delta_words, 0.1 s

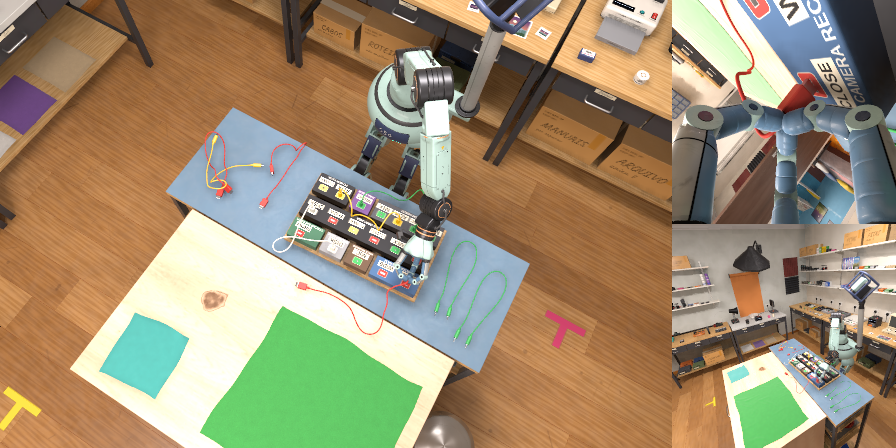R 250 1538 445, -29 60 -75, 95 28 -14, 0, tips 0 -8 133, 6 3 130, -6 7 134. Base. Camera 1626, 2 92 38, 100 -2 0

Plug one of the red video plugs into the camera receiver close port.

R left 1 down 16 away 1 tipaway 1t500513491i489494492m516488485 B500500500
